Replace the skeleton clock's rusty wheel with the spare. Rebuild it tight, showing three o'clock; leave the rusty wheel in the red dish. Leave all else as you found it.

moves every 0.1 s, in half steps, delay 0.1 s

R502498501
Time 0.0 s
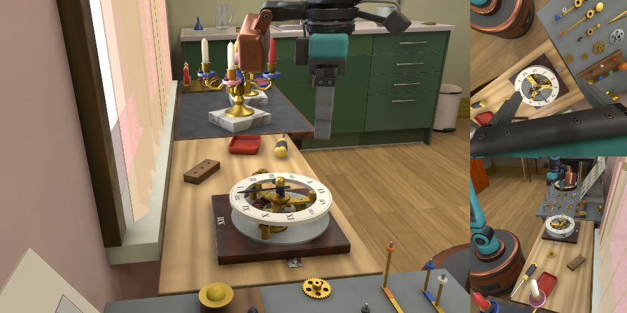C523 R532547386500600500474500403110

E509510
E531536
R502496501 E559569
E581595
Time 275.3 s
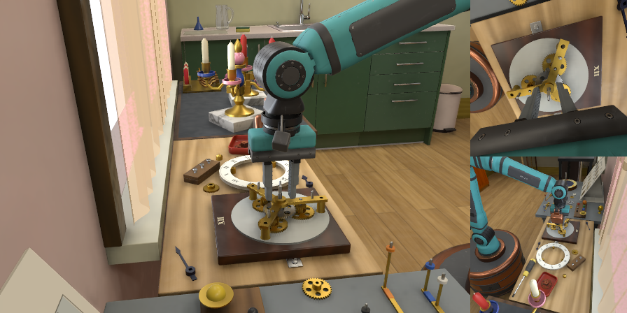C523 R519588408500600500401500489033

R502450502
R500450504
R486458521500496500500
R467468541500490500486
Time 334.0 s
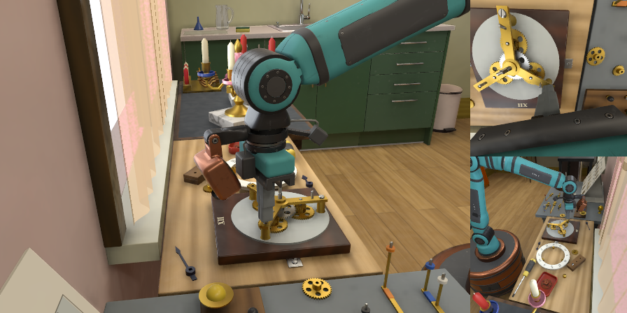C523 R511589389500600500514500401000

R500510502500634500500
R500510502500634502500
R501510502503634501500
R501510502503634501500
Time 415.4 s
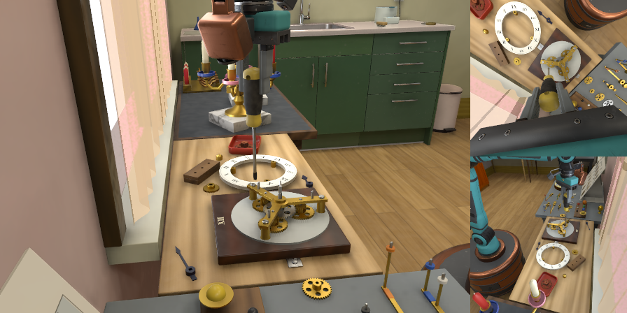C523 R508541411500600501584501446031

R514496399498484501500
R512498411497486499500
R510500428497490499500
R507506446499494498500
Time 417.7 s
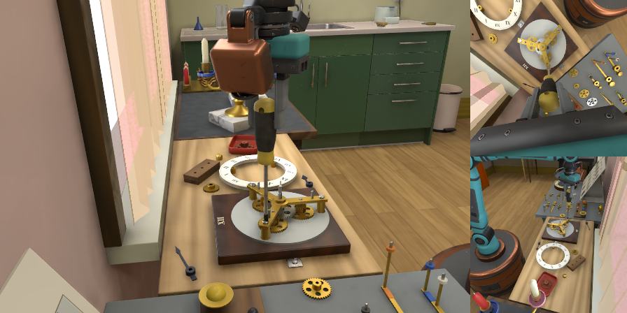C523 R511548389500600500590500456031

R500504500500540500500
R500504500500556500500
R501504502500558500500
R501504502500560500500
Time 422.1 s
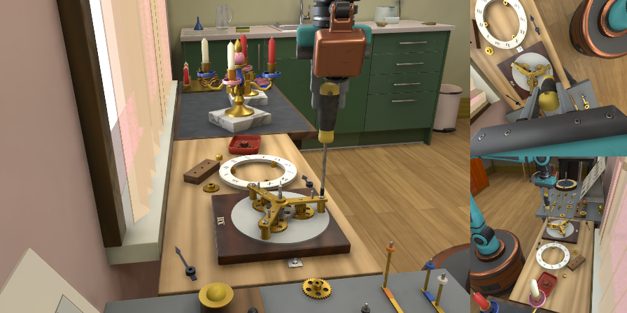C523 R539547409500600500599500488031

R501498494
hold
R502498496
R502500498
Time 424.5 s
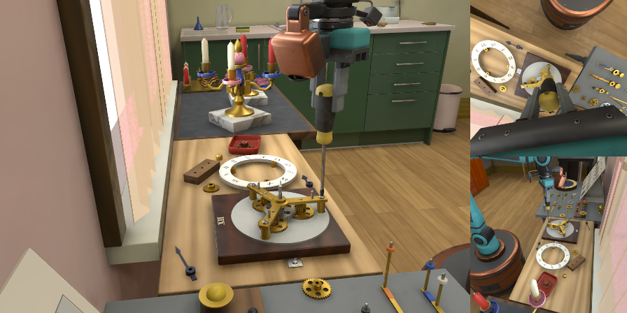C523 R538548409500600500566500425031

R503502500500496500500
R503498500500488500500
R503482500
R502464504500496500500
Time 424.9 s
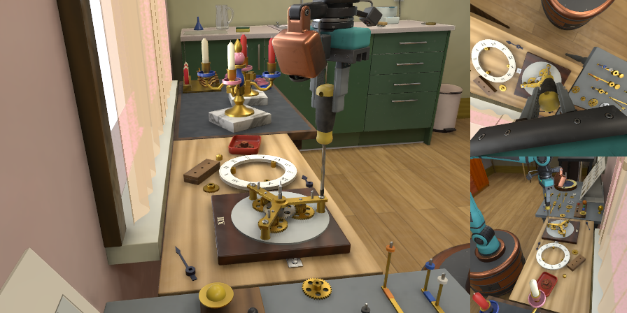C523 R539548409500600500569500428031

R502456530500516500500
R501464559500536500500
R499478592500556500500
R499488615500568500500
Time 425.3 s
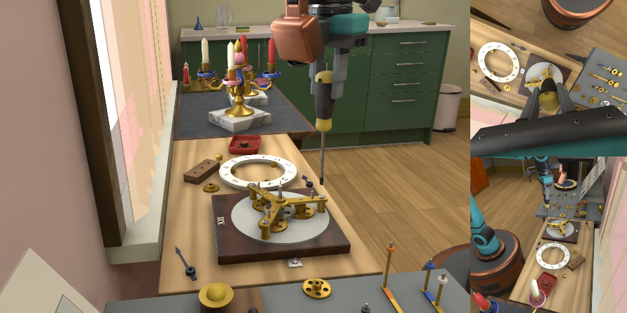C523 R538542415500600500560500420031

R498494629502576501500
R498496634502578501500
R498498636502580501500
R498498637501580502500
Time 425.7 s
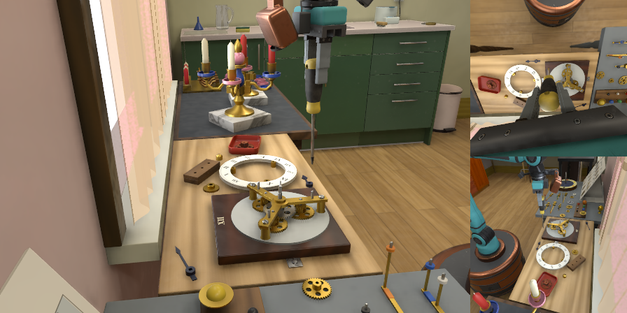C523 R538541438500600499517499402031

R496498638503582508500
R494498640506582516500
R494500640509580521500
R493500641513580523500
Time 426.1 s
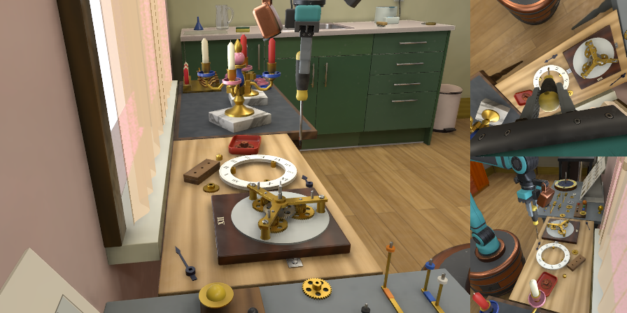C523 R537541459496600501473500404031

R495502643516580522500
R494504644518582520500
R495512644520582517500
R497522640524580516500
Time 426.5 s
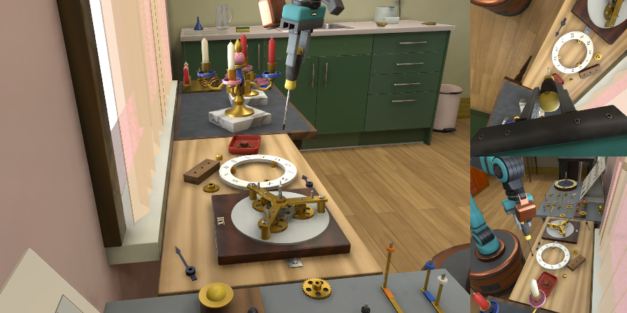C523 R535542488486598515426500433031

R499546627526578513500
R501572606527574509500
R504590574528566506500
R504594545526556504500
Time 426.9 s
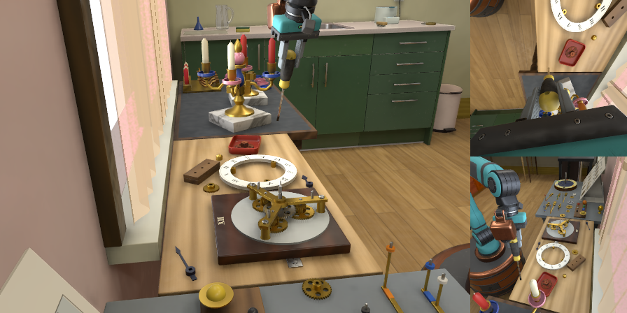C523 R535549508490594532405500470031

R504578519518542502500
R503560504508530501500
R503544480496516500500
R501536458488508500500
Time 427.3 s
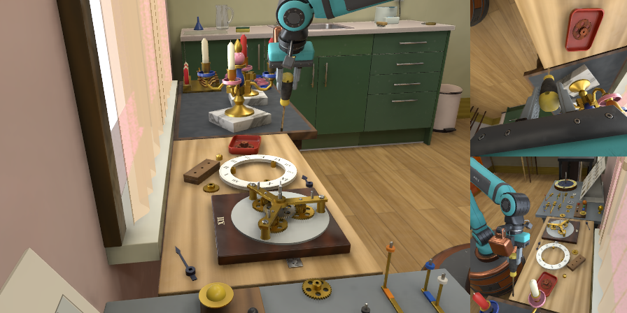C523 R535565514500589545400500500031

R499542438480502500507
R501554430474500500500
R500568426470500501500
R500578428468500501500
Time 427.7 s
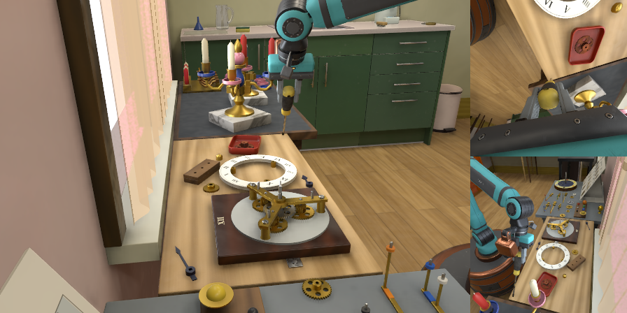C523 R535573503501594535400500502032

R501586432466500501500
R500588438466498501500
R501590450468498501500
R499588460470500501500
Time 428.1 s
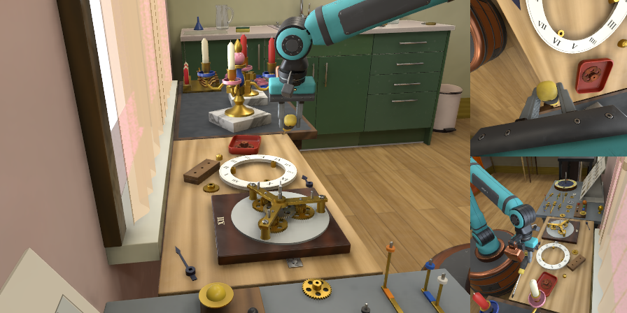C523 R535588492501599517400500502032

R499580474474500501500
R502566482478500500500
R502540492486500502500
hold
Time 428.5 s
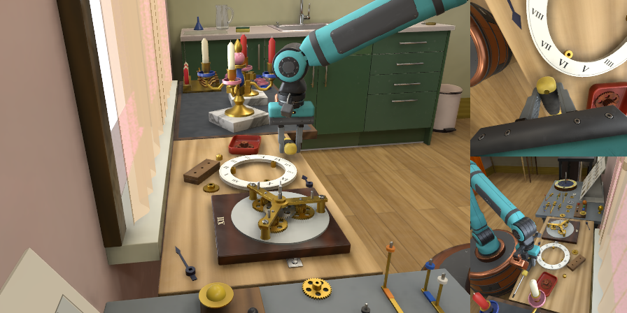C523 R535602487500600502400500502032

R502502498
hold
hold
R502500498500500500512
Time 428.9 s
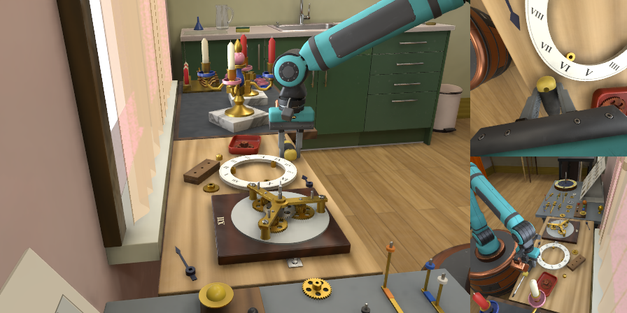C523 R535603487500600500400500502032

hold
hold
hold
hold
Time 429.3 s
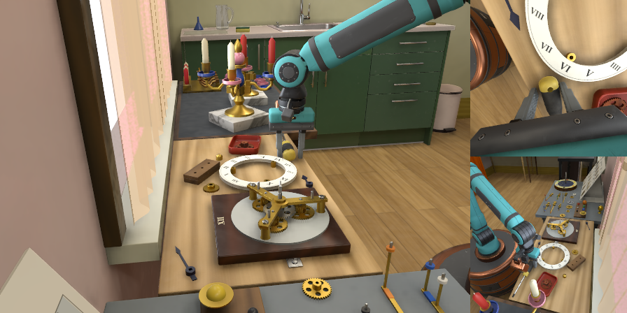C523 R535604487500600500400500502044

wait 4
R500496498
hold
hold
R502498500
hold
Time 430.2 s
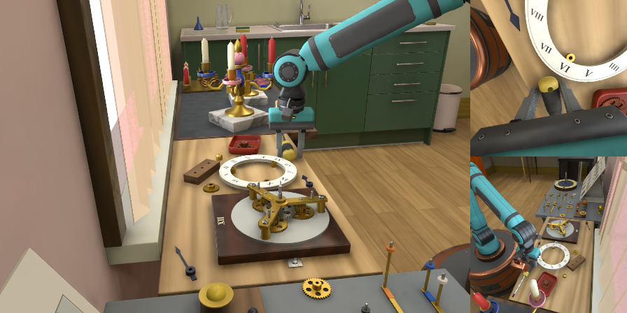C523 R535604487500600500400500502044

R502496500
R502486500
R502476500
R502464498
R500458496500496500500
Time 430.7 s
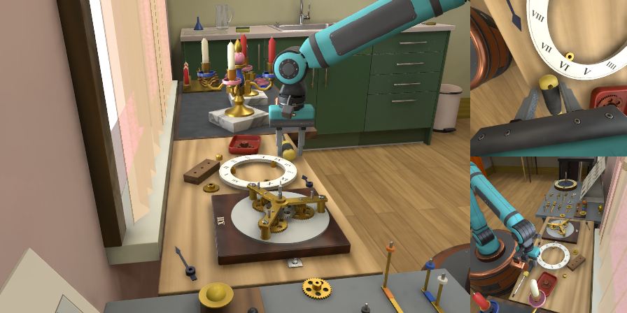C523 R535600487500600500400500502044

R488446486500480500500
R474438472500460498540
R451444447500440500540
R430460426500428500534
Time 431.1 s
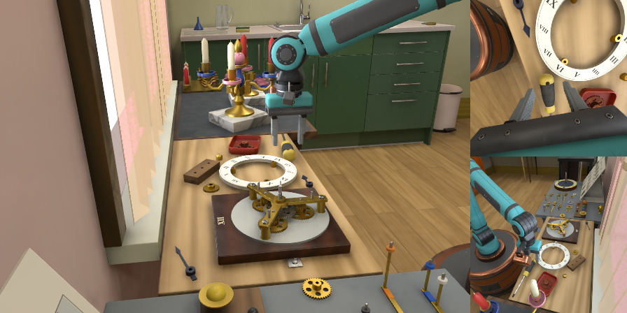C523 R532592484500600500401500487067

R422480416498426500500
R423492417498430499500
R435496429500440500500
R447498441499450502500
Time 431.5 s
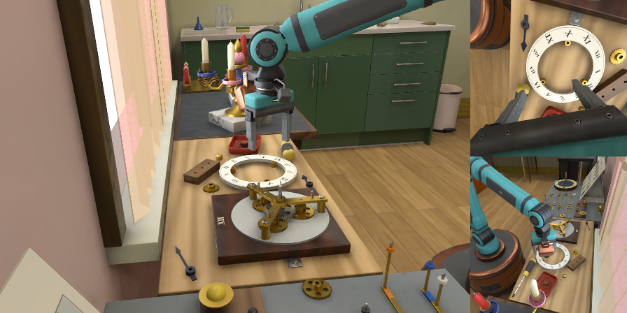C523 R517588468501600500419501441090

R462500457499466502500
R474502472499478502500
R488502486499488501500
hold
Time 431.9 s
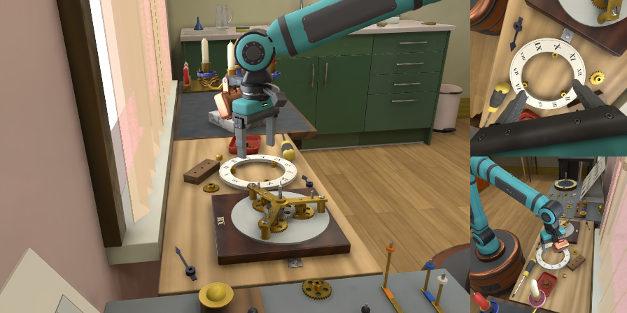C523 R511589463500600500430500429090

hold
hold
hold
R501516501
R501534501
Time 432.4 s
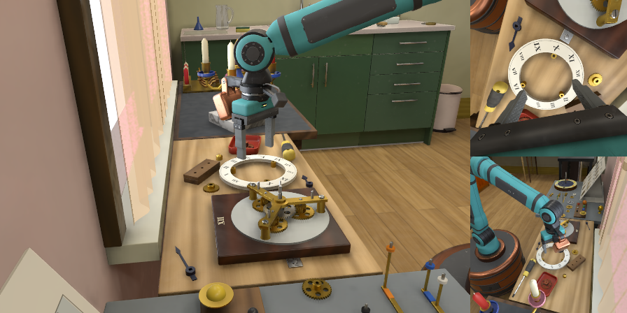C523 R511589462500600500431500428090

R501548501
R501550499
R501550499
R501548499
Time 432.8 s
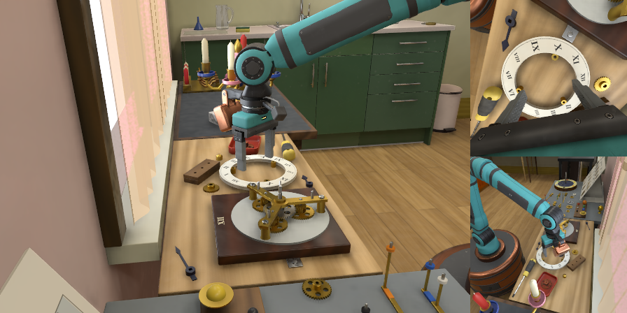C523 R511597462500600500431500428090

R503536500
R503518500
R503506500
hold
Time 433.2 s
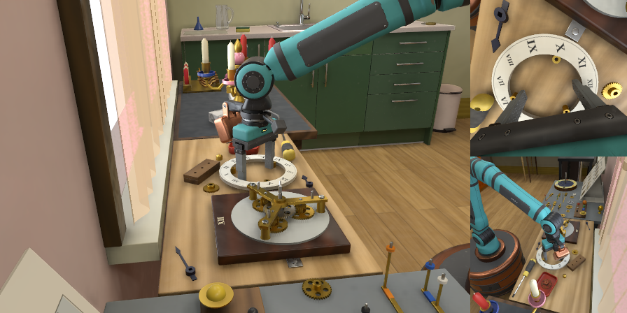C523 R511604462500600500431500428090

hold
hold
R501496501500500500517
hold
hold
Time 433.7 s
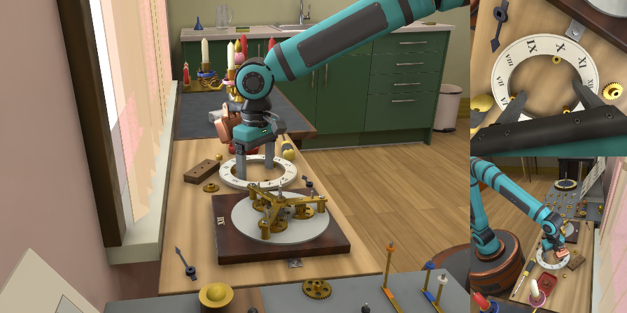C523 R511604462500600500431500428103

R501498499
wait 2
R503484500
R503468500
R503452500
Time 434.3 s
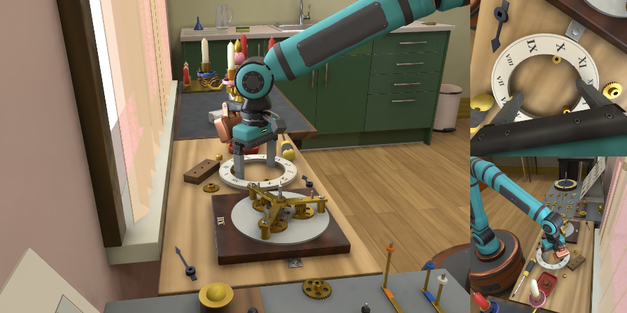C523 R511602462500600500431500428103

R501444499500502500500
R500432497500510500500
R502420487500520500500
R506408466500528500500
